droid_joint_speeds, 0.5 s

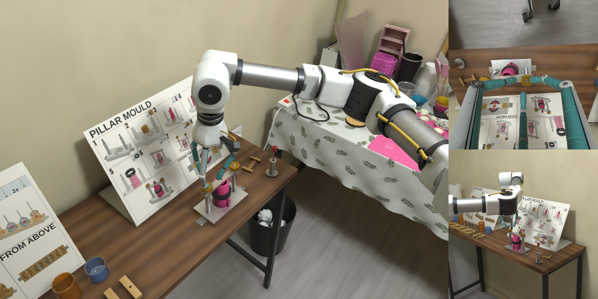R joints 87 56 -76 83 -98 97 165, 596 -329 150, 6 -3 -100, 75 66 2, 35, tips 0 -24 200, 21 12 200, -21 12 200. Torso joints 340. Base. Camera 279 223 798, 34 -68 -65, -90 -45 0

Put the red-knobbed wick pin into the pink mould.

[-0.09, 0.80, 0.06, 0.71, -0.35, -0.49, -0.38, 0.80, 0.000, 0.000, 0.000, 0.000, 0.000, 0.000, 0.000, 0.000, 0.000, 0.000, 0.000, 0.000, 0.000]
